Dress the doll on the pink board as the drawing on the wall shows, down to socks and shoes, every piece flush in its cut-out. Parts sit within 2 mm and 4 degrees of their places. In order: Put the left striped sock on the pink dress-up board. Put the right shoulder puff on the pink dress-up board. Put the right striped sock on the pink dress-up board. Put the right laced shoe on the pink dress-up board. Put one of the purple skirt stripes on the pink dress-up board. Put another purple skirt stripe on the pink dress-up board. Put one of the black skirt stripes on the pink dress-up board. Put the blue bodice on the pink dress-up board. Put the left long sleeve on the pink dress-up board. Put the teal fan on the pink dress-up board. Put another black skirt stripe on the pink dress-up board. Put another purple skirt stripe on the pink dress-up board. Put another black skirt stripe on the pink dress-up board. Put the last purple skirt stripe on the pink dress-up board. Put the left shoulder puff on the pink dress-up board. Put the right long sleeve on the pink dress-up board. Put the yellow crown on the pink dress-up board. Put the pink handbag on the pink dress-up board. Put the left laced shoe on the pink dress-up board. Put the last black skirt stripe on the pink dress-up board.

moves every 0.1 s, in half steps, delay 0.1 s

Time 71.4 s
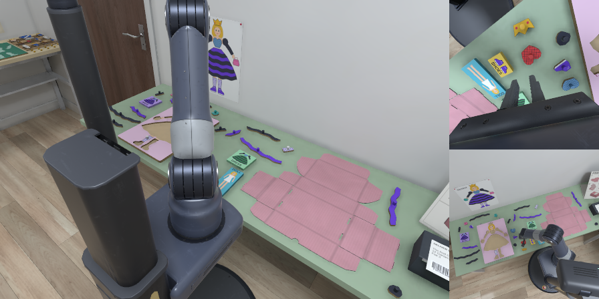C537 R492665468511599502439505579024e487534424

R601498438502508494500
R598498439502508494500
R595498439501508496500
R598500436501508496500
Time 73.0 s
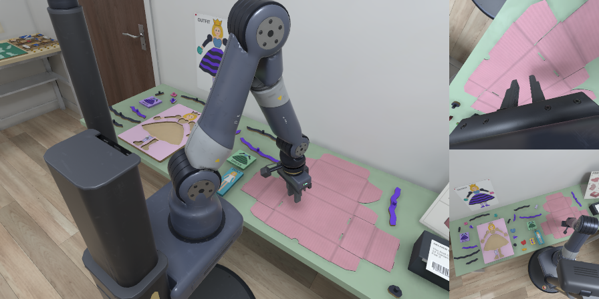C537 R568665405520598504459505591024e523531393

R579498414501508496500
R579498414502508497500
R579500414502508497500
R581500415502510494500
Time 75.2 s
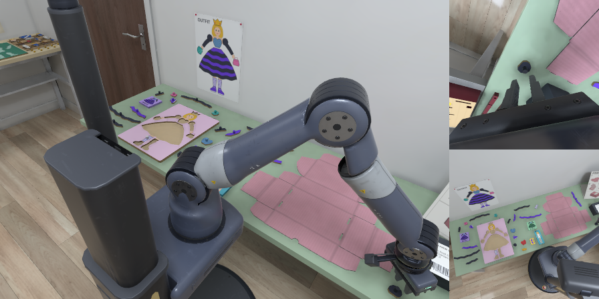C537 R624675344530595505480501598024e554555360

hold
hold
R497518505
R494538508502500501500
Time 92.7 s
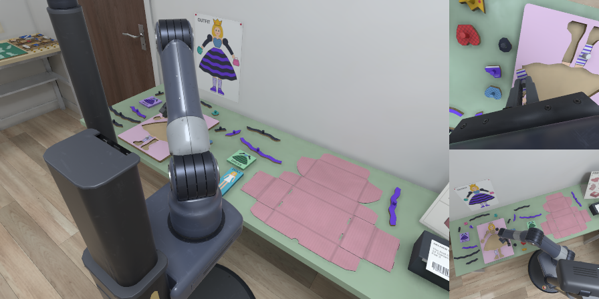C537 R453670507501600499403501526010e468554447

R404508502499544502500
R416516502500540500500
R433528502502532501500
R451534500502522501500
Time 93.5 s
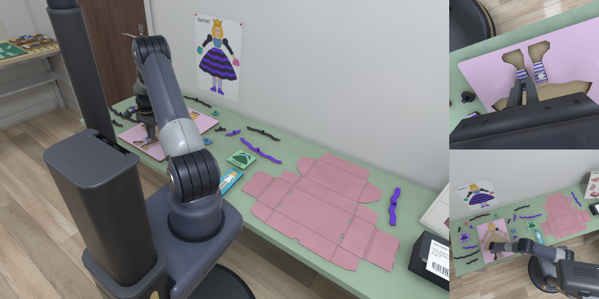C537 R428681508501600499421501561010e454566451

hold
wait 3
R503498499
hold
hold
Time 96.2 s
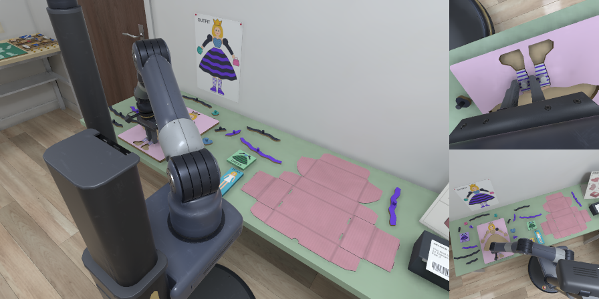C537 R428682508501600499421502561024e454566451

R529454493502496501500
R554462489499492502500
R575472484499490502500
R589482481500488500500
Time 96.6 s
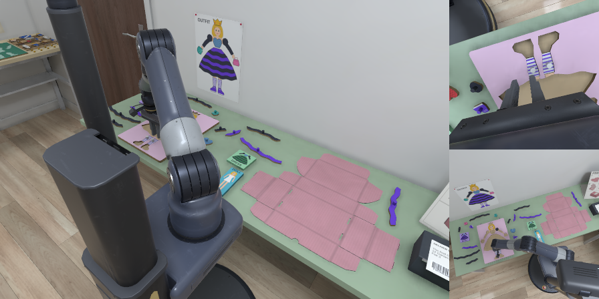C537 R438674506500600499418501557024e461558448

R597492479500486500500
R597498479500486500500
R594500480500486500500
R589498481498488499500
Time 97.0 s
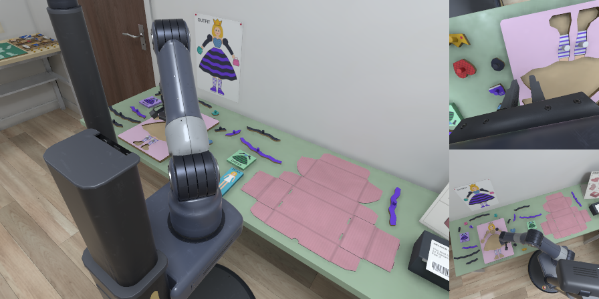C537 R459673501500600499412500548024e472552446

R580502483499490497500
R572506484501490498500
R557516488500492500500
R540522491500494500500
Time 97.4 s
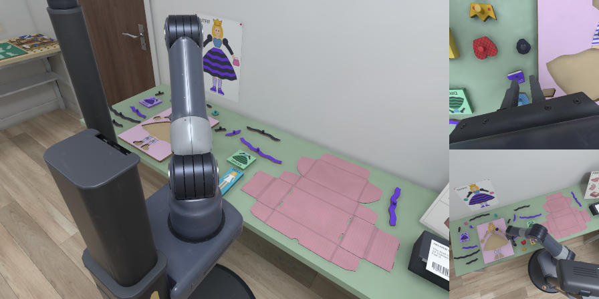C537 R474675498500600499409500542024e480550446

R522516493
hold
hold
hold
hold
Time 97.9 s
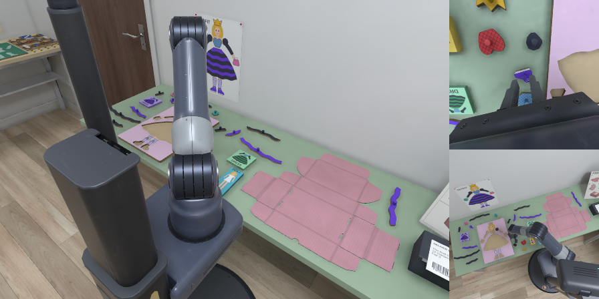C537 R477677497500600499409500541024e482551447

R500512500
R500526500
R501530498
R501526498
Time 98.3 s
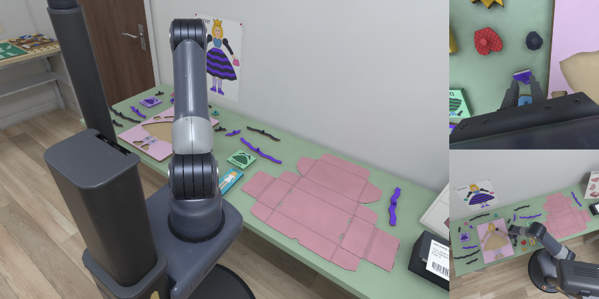C537 R477682497500600499409501541024e481554449

R501520498
R499512497
hold
hold
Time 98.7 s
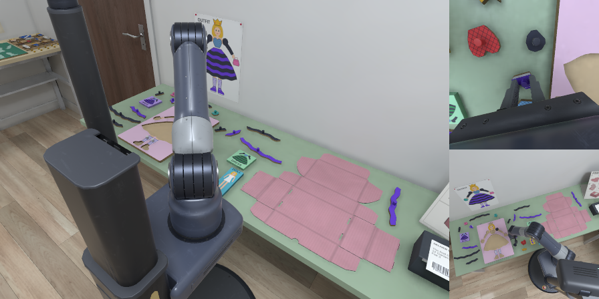C537 R477685497500600499409501541024e481555451

R501498498500500500476
hold
hold
hold
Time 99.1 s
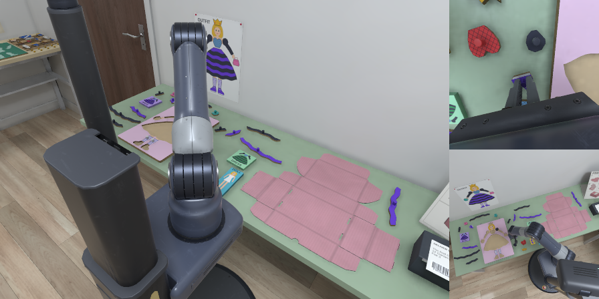C537 R477685497500600499409501541011e481555451

hold
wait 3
R499476497
R494454498
R471448497500504500500
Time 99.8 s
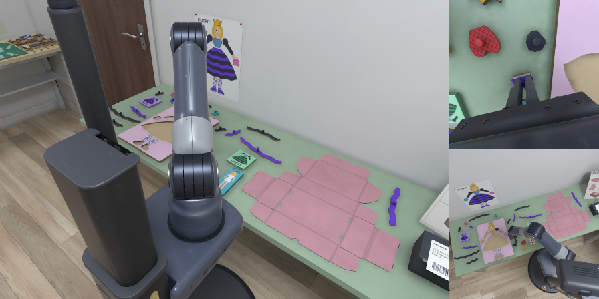C537 R477682497500600499409501541010e481552448

R445456499500508500500
R421468499500510500500
R406478498500510500500
R397488497499512502500
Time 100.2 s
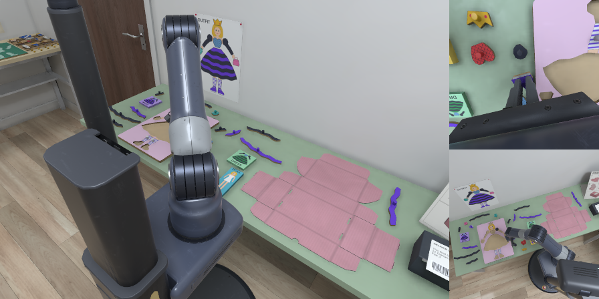C537 R463673497501600499411501546010e473550444

R397496497499514502500
R397500497502514501500
R400500497502512501500
R409502498499510502500
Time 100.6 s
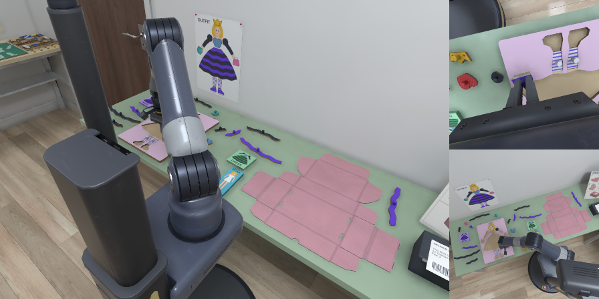C537 R441673498501600499416501555010e461553444

R418506499499510502500
R433516498502508501500
R451526497502506501500
R474532499
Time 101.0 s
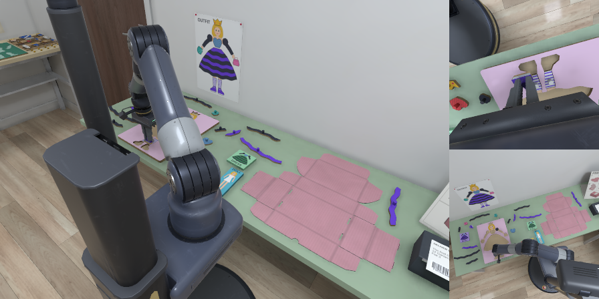C537 R424675497501600499420501560010e452559445

R493532500
R500518500
hold
hold
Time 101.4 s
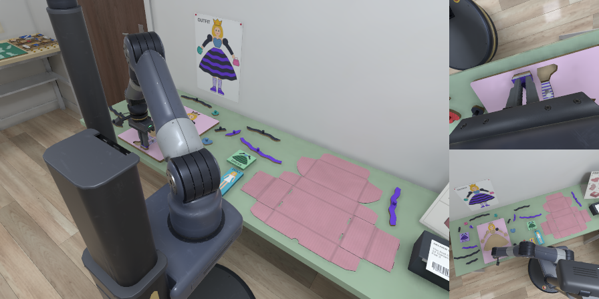C537 R422681498500600499420501561010e451562446

R501500498
R501502498500502500500
hold
R503502499
R503504499
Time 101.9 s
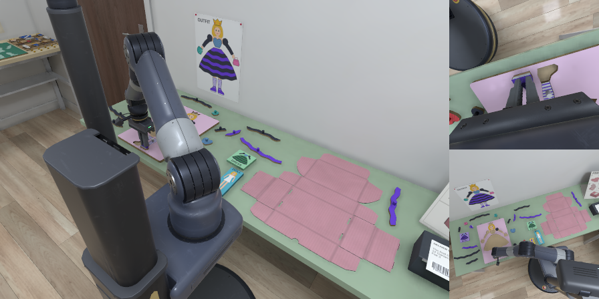C537 R422681498500600499421501561010e451562447

R501508498
R501508498
R501508498
hold
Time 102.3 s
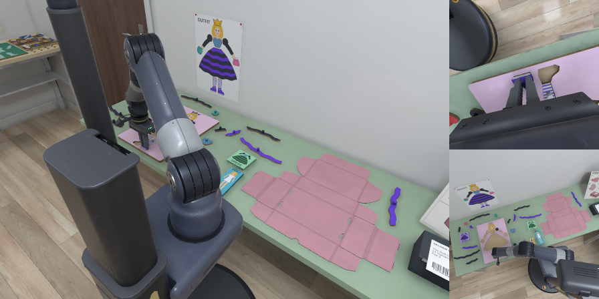C537 R422683498500600499421501561010e450563447

hold
hold
R501500498500500500514
hold
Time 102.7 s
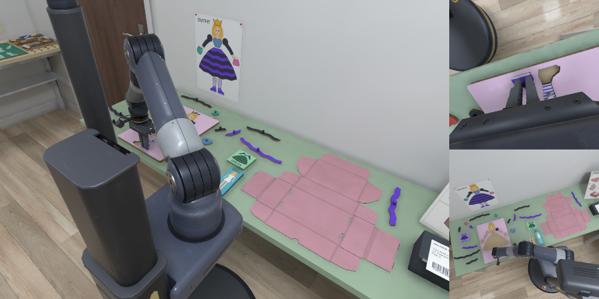C537 R422684498500600499421501561014e450563447

hold
hold
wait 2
R504476498
R511454498
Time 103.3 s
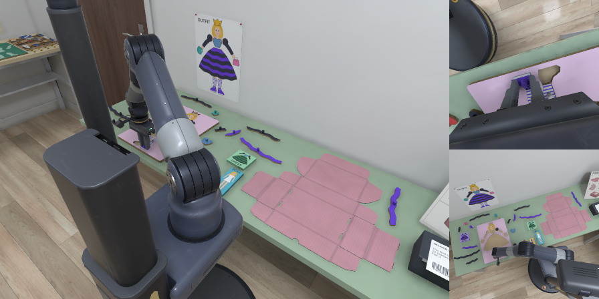C537 R422683498500600499421501561024e451562447

R532448500
R557454498500502500500
R582466498500504500500
R596476498499504497500
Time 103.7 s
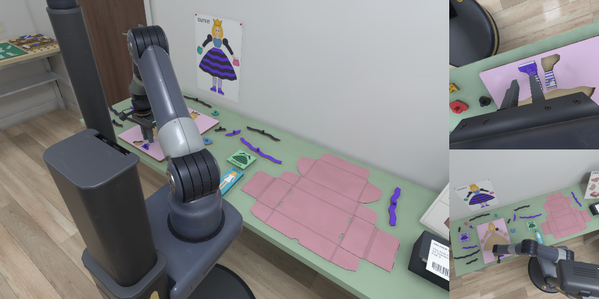C537 R431673497500600499422500562024e459554443

R603488498499504497500
R606496498500504500500
R608498499500504500500
R605498500500504500500
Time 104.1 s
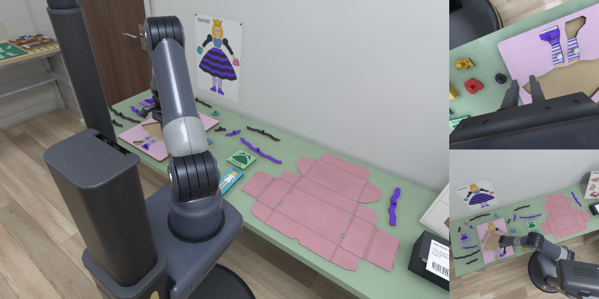C537 R453671497500600499424501564024e471549443

R608500499501504498500
R609500497501504498500
R606498498500504500500
R608498499500504500500
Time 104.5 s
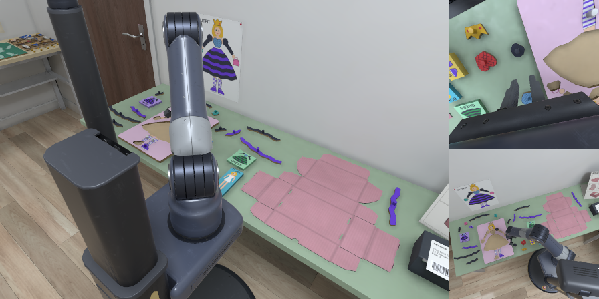C537 R477671497500600499425501567024e483547443

R608498499501504498500
R606498498499504497500
R607498496498504499500
R606500498500504500500
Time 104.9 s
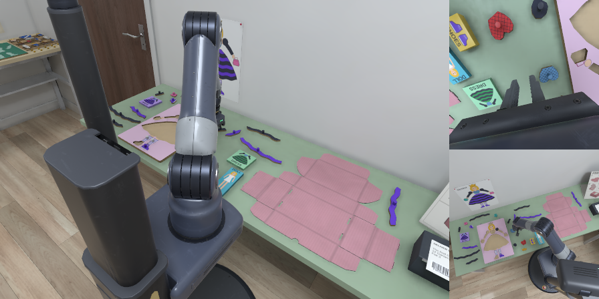C537 R500671496500600499428501569024e496547443

R608500499501504498500
R609500497501504498500
R604500497500504500500
R597500497500504500500
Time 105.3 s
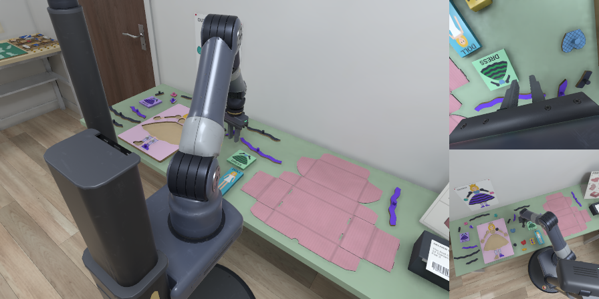C537 R523671496500600499430501571024e508550443

R589506498501504498500
R576514499501504498500
R560524498
R540530498
